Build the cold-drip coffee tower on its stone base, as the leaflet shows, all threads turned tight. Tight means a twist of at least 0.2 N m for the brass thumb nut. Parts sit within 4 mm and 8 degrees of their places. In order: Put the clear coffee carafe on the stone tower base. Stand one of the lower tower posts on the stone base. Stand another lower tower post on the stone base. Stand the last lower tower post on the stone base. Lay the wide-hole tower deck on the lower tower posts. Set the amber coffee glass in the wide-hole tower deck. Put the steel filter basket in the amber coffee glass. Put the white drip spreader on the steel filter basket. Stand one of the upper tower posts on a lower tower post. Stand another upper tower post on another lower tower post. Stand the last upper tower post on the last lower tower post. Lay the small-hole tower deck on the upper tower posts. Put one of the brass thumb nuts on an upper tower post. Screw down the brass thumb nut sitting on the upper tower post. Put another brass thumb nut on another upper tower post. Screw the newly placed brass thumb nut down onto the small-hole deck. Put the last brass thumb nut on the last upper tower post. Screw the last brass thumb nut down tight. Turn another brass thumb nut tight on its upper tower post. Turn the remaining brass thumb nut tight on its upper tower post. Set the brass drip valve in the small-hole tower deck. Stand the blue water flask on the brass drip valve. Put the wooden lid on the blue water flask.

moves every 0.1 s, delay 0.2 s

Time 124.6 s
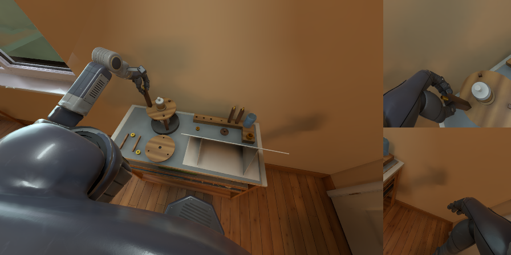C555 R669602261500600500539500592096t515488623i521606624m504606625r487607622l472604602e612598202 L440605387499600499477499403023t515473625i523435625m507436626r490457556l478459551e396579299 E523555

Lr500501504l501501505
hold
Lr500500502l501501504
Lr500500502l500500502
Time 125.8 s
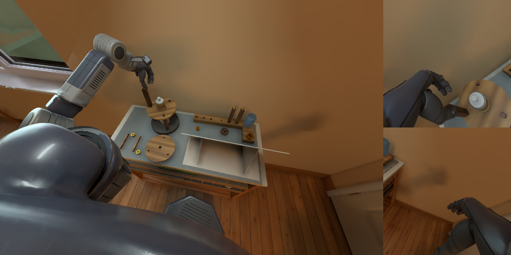C555 R669602262500600500539500592096t515488623i521606624m504606625r487607622l472604602e612598202 L452596387499600499477499403032t515476625i523430625m507430626r490460566l479461559e400573308 E523555

L551510497e523501525
L551510496e527501526
L551510496501499499500e529500525
L550510497e533500525
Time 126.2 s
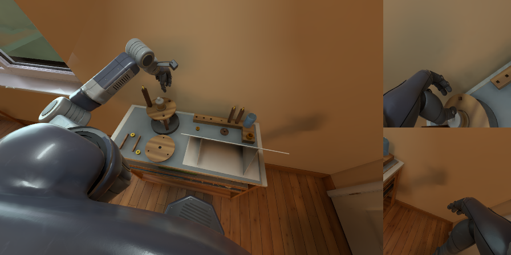C555 R669602261500600500539500592096t515488623i521606624m504606625r487607622l472604602e612598202 L478601386499600499478498402032t515476625i523430625m507430626r490460566l479461559e410573319 E523555

L550509497500499500500e535500524
L550509497e539500523
L551509497e540500520
L550510497e540499517
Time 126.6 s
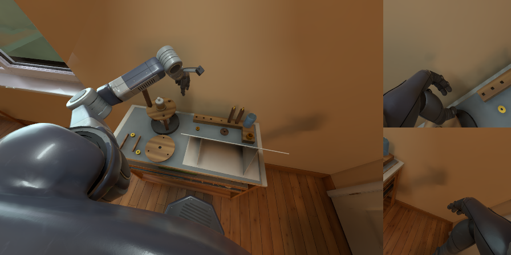C555 R669602261500600500539500592096t515488623i521606624m504606625r487607622l472604602e612598202 L501606385499600499480499402032t515476625i523430625m507430626r490460566l479461559e425572329 E523555

L550510497501499499500e543498515
L550509497
L550509497
L550510497
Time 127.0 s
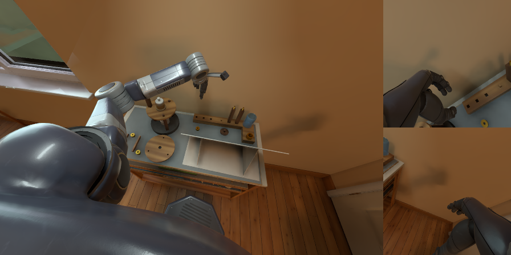C555 R669602261500600500539500592096t515488623i521606624m504606625r487607622l472604602e612598202 L524610384500600499481499402032t515476625i523430625m507430626r490460566l479461559e444572336 E523555

L550510497e549497503
L550510497500499499500e549496499
L548509497e549497495
L544508497e547497492
